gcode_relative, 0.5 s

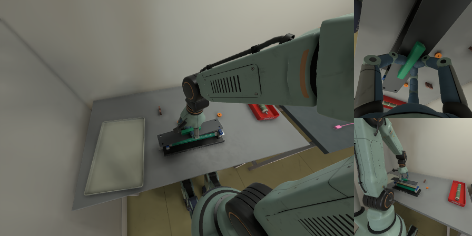R 286 73 116, 0 1 -100, 100 6 0, 9, tips 0 -22 133, 6 6 132, -5 6 132. Base. Head -14 56. Camera 51 192 591, 54 -14 -83, -24 -97 0

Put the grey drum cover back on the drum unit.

G91 G1 X-2.0 Y-17.7 Z-4.8 A0.0 B0.0 C-3.3 S0.0
